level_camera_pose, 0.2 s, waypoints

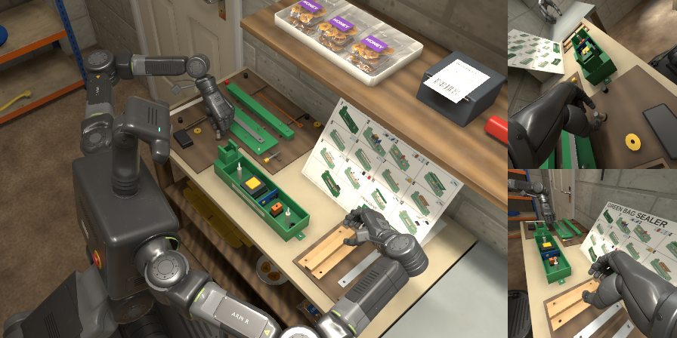R 237 1049 655, -46 86 23, 17 -17 97, 35, tips 15 22 124, 21 72 125, 4 72 125, -12 73 122, -28 74 109. L -121 1151 1115, 0 100 0, -65 0 76, 12, tips 15 -27 124, 15 -67 126, 6 -43 74, -10 -40 66, -21 -39 60. Base. Camera 2000, 0 77 63, 100 0 0
R559762414454586523517483597035t500500500i500500500m500500500r500500500l500500500 L470788529500600500435500576012t500500500i500500500m500500500r500500500l500500500 B500500500

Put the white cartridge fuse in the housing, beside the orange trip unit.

L470790529500600500435500576012i500500499
